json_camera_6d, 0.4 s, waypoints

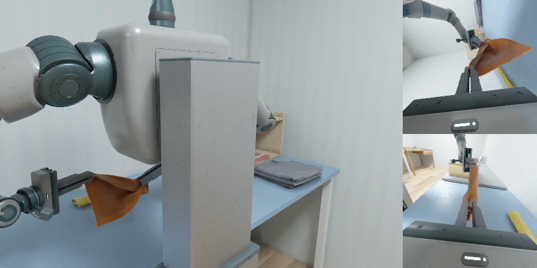R -224 176 1060, -68 44 -59, -70 -17 69, 13. L -365 137 902, 48 -19 86, -6 97 25, 5. Base. Camera 563, 1 -98 -22
{"right": {"position": [-0.224, 0.176, 1.060], "rotation": [-0.204, -0.884, -0.421, -0.702, -0.168, 0.692], "gripper": 0.013}, "left": {"position": [-0.365, 0.137, 0.902], "rotation": [0.876, 0.174, -0.450, -0.061, 0.965, 0.253], "gripper": 0.005}, "base": [0.000, 0.000, 0.000]}

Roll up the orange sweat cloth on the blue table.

{"right": {"position": [-0.222, 0.128, 1.050], "rotation": [-0.207, -0.882, -0.424, -0.702, -0.168, 0.692], "gripper": 0.009}, "left": {"position": [-0.365, 0.088, 0.890], "rotation": [0.876, 0.178, -0.448, -0.064, 0.964, 0.258], "gripper": 0.005}, "base": [0.000, 0.000, 0.000]}
